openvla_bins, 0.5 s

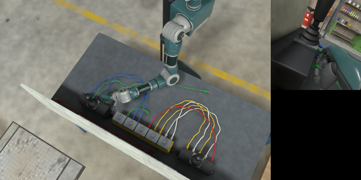R -213 82 1843, -27 45 85, -85 -52 1, 3, tips 12 34 106, 18 59 109, 6 45 63, -10 43 56, -22 41 51. Base. Camera 1760, -9 -38 -92

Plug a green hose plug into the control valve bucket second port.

132 119 122 128 128 128 35 132 123 129 127 134 127 128 126 135 128 128 133 127 128 131 128 128 128
